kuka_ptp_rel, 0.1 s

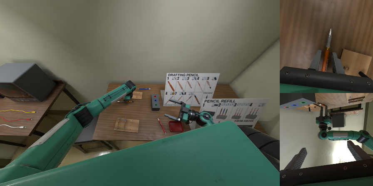R joints -36 28 17 122 -64 49 -92, 386 -286 189, 63 77 -9, -77 63 -10, 110. L joints 54 0 -76 59 39 -94 -47, 628 -3 24, 8 30 -95, 97 -25 0, 28. Torso joints 741. Camera 128 -21 745, 60 -15 -78, -24 -97 0

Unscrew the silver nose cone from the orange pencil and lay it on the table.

L: PTP_REL {A1 -0.25, A2 -0.21, A3 -0.12, A4 -0.65, A5 -0.18, A6 0.55, A7 -0.12}
